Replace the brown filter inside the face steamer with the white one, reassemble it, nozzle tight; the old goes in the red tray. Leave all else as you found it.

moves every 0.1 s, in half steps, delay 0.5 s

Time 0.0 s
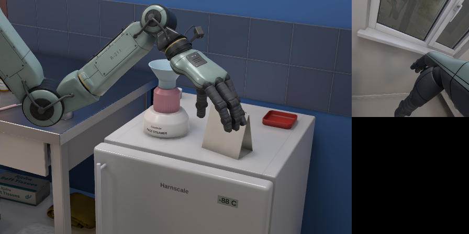C522 R527620555526597496557482420115t519487648i527625649m505626650r484626645e423623577

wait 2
Ri501500500m501500500r500488501
Ri502500500m502500500r500451492
Ri503500500m502500500r502431465
Rm502500500r503443438
Rr504475447
hold
Rr500500492
Ri500499500
R491498514498496499500t500504501i500494501m500496500
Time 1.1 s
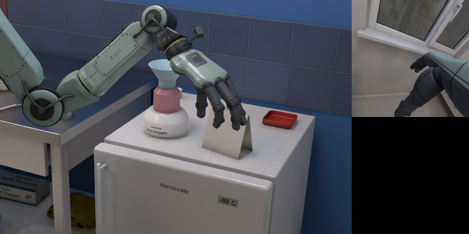C522 R527620554526597496557482420115t519487648i529625649m507626650r483573634e423623577

R481496533497490497500t500507501i500491501m500493500
R467494553494486495500t500509501i500489500m500490500
R457492568494482492500t500510500i500490500m500490500
R451490582494476492500t500510500i500490500m500489500
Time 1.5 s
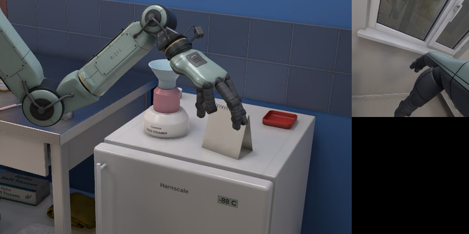C522 R527620554526597496557482420115t519487647i530625649m508626650r487549581e423623577

R445490589491474492500t500510500i500490500m500489500
R443490595492474491500t500510500i500490500m500489500
R441490597492472491500t500511500i500490500m500490500
R441490597491472492500t500511500i500490500m500490500
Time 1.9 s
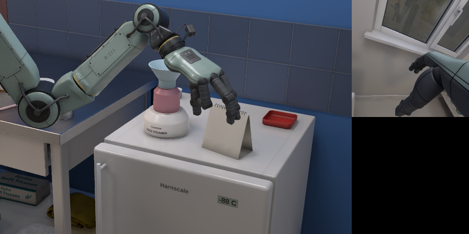C522 R523619561528596496562478424103t520494649i530614650m508618650r487548580e418626579

R441490597491472492500t500510500i500489500m500490500
R443490595492472491500t500510500i500489500m500489500
R443490595492472491500t500509500i500495500m500489500
R441490597491472492500t500509500i500495500m500495500
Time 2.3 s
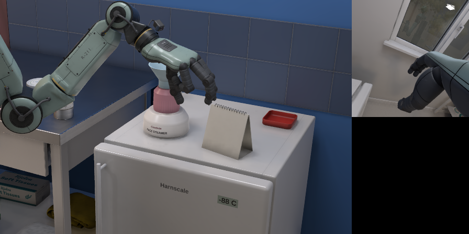C522 R512617580536593495573469439076t520507649i530601650m508604650r487548580e404632584

R441490597491472492500t500503500m500496500
R443490595492470491500t500503500
R443490595492470491500t500502499i500498499m500497499r500500499
R443490595492472491500t500508498i500496499m500495499r500500497
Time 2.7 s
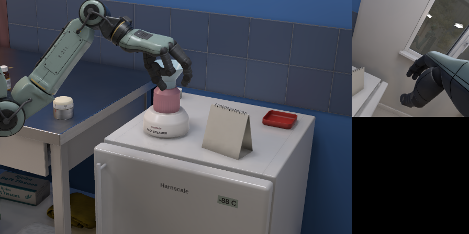C522 R499614602544590497581459458050t520520649i530587650m508591650r487548580e391635586

R444490596492472491500t500501500i501500500m500499500r499500500
R448492589492474494500t500503500i500499500m500499500r500500499
R454492578494476495500t500497501i500502501m500502501r500500502
R462492565494480495500r500500501
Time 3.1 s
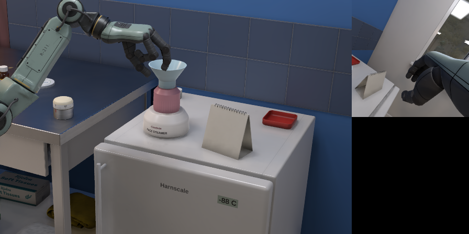C522 R486611623550586500584451479037t520527649i530583650m508584650r487548580e382637587

R470494553495484496500i500502500r500500501
R481498536498488496500m500501500
R492500516
hold
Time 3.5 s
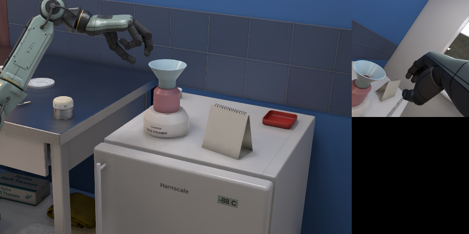C522 R474609643556583504583444499030t520531648i531581650m508581649r486548579e378637587

hold
hold
B500500498
B500500494
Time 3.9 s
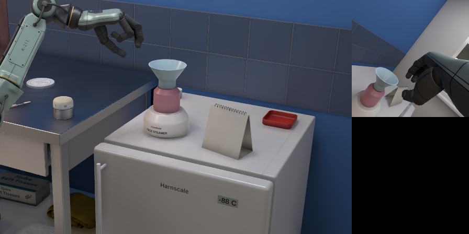C522 R467607655559581508580441512034t520530649i531583650m508582650r486548580e377637589

B500500488
B500500482
B500500476
R501500498 B500500470
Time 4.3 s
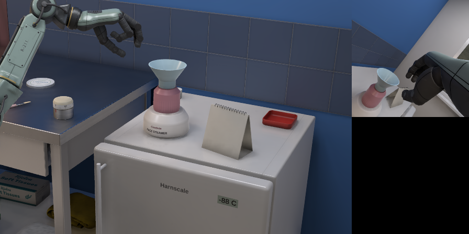C522 R467607655559581509580441512034t520529649i531583650m508583650r487548580e376637588

B500500465
B500500461
R501500498 B500500456
B500500451
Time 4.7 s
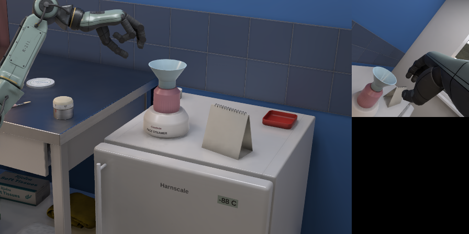C522 R470607652559581507580441509034t520529649i531583650m508583650r487548580e377637588

B500500447
B500500444
B500500440
B500500437
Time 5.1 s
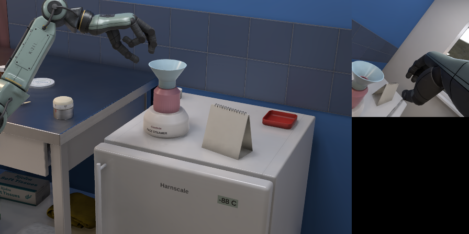C522 R479608639559581500581441501034t520529649i531583650m508583650r487548580e380637585

B500500435
B500500434
R500498498 B500500433
R500498498500502500500 B500500432
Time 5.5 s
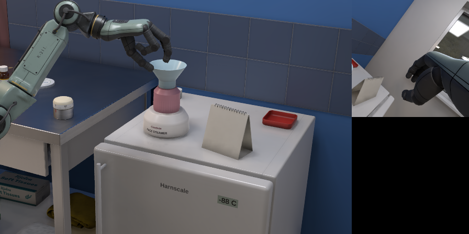C522 R490608618558581491580441488034t520529649i531583650m508583650r487548580e384637581

R500500500 B500500431
B500500431
B500500432
B500500434
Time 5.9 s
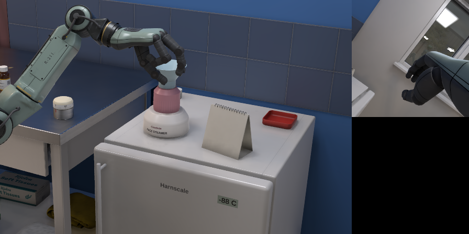C522 R499608590555581480576441472034t520529649i531583650m508583650r487548580e387637575

B500500436
B500500438
B500500441
B500500444
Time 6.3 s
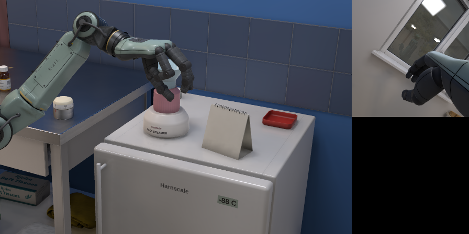C522 R502608559550581468568441456034t520529649i531583650m508583650r487548580e390637568

B500500447
B500500451
B500500456
B500500461
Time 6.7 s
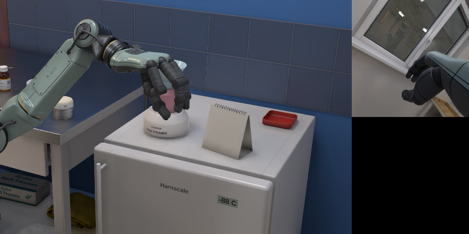C522 R499608530542581459558441444034t520529649i531583650m508583650r487548580e391637561

R501500502 B500500466
B500500471
B500500477
B500500483
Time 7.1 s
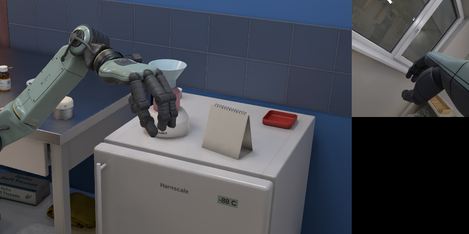C522 R492608507535581452548441435034t520529649i531583650m508583650r487548580e390637556

R501500502500498500500 B500500488
B500500494
B503500498
B512500501
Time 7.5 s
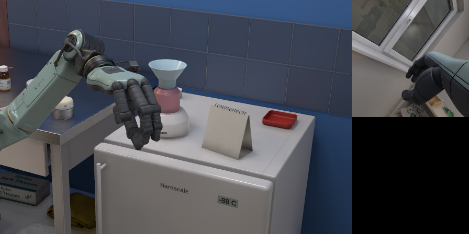C522 R485608493530581449540441430034t520529649i531583650m508583650r487548580e390637552

B523500501
R506502499 B534500501
R508504498 B543500501
B549500501
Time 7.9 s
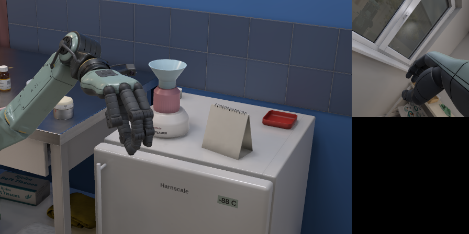C522 R483608488528581448538441429034t520529649i531583650m508583650r487548580e389637551

B553500500
B556500500
B555500501
B552500501
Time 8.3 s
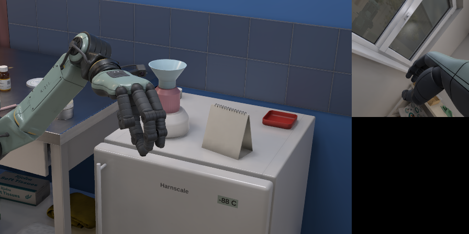C522 R491607486528581448538441429034t520529649i531583650m508583650r487548580e398637548

B547500500
B539500500
B529500500
B518500500
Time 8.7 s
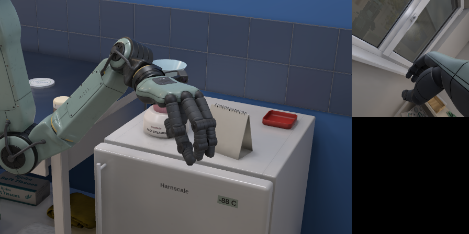C522 R513607478528581448538441429034t520529649i531583650m508583650r487548580e420637540

B507500501
B501500504
B501500511
B502500520
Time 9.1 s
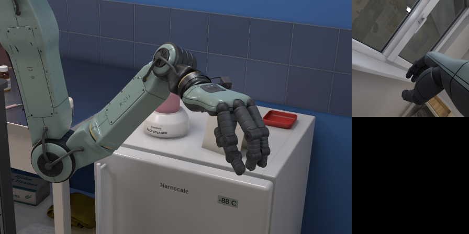C522 R534608471528581448539441429034t520529649i531583650m508583650r487548580e439637533

B503500528
R505502502 B505500534
B506500541
B506500547
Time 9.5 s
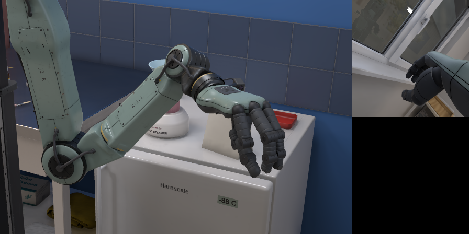C522 R538608470528581448539441429034t520529649i531583650m508583650r487548580e444637532

B506500552
B507500557
R501500502 B507500561
B508501563
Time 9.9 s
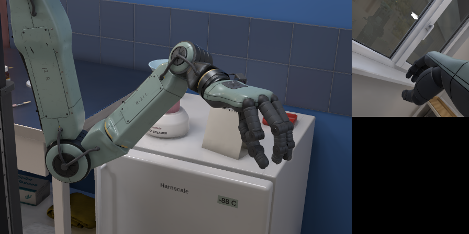C522 R545608480532581451544441433034t520529649i531583650m508583650r487548580e446637534

B508501565
B508501566
B508501565
B508501564
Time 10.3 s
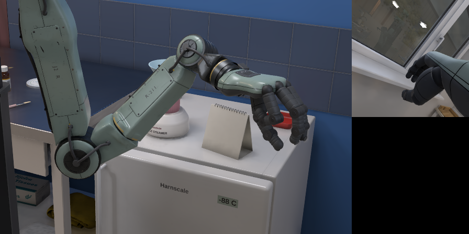C522 R555607501540581456554441440034t520529649i531583650m508583650r487548580e449637539

B508501562
B508500559
B507500555
B506500550
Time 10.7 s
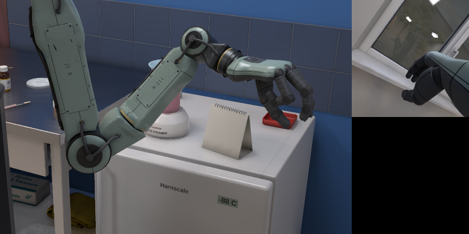C522 R564608530548581465565441452034t520529649i531583650m508583650r487548580e453637546

B505500545
B505500539
R500500498 B504500532
R500500498 B503500524
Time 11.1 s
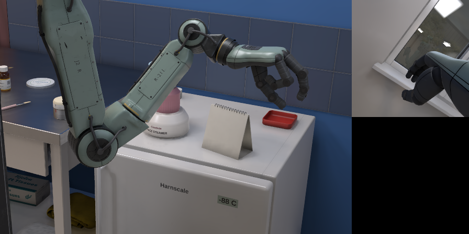C522 R567607559553581475573441466034t520529649i531583650m508583650r487548580e454637553

B502500516
R499498496 B501500509
hold
R501500498
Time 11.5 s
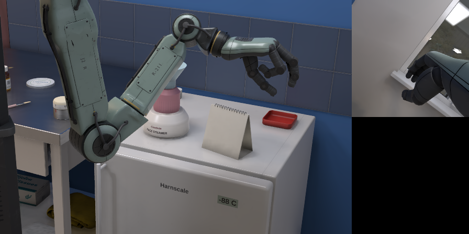C522 R565607580556581483577441477034t520529649i531583650m508583650r487548580e455637558

hold
hold
hold
R500496500
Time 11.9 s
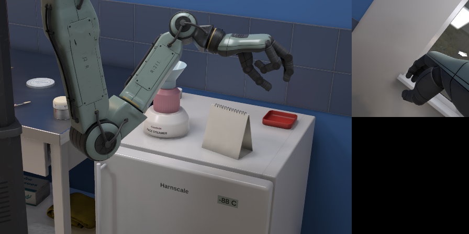C522 R564607588557581486578441481034t520529649i531583650m508583650r487548580e455637560

R500484500e500486500
R500470500e498468499
R500456500e500458500
R500448500e507456504
R500450500e505458504
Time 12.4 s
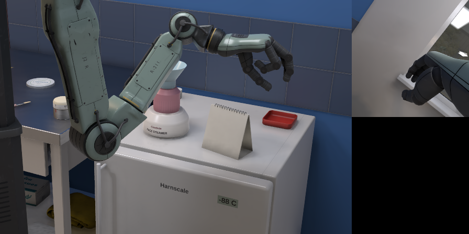C522 R564607588557581486578441481034t520529649i531583650m508583650r487548580e454637560

R500460500e500460500
R500462500e498460499
R498460499e498460499
R498460499e498460499
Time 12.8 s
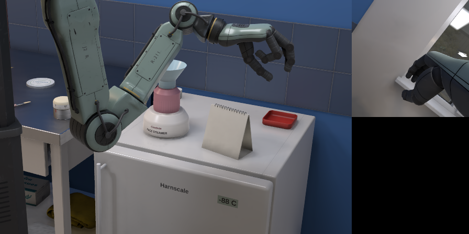C522 R564599588557581486578441481034t520529649i531583650m508583650r487548580e455631560

R500462500e498460499
R500470500e493460496
R500484500e492472493
hold
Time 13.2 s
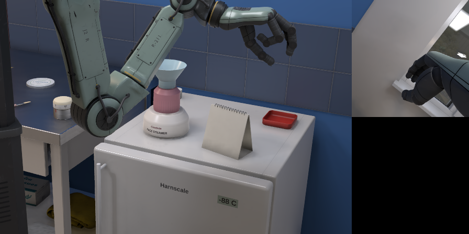C522 R564590588557581486578441481034t520529649i531583650m508583650r487548580e456622561

hold
hold
hold
R498500501
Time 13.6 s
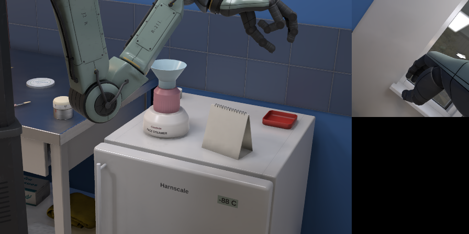C522 R563582588557581486578441481034t520529649i531583650m508583650r487548580e455613560

R483504514501496498500
R464512529501490498500
R447518542501486498500
R439522550501484496500
